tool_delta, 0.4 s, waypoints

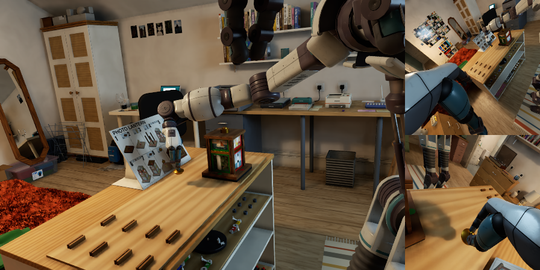R -150 472 1300, 0 100 1, 6 1 -100, 0, tips 22 44 153, 24 73 154, 9 55 82. L 94 -4 292, 0 100 0, 59 0 -81, 119, tips 22 14 152, 30 -130 154, 6 -130 154. Base. Camera 568, -2 25 97, 100 8 0

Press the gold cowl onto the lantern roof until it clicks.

R540488433499501490500t503519493i503481493m500500499 L500500500
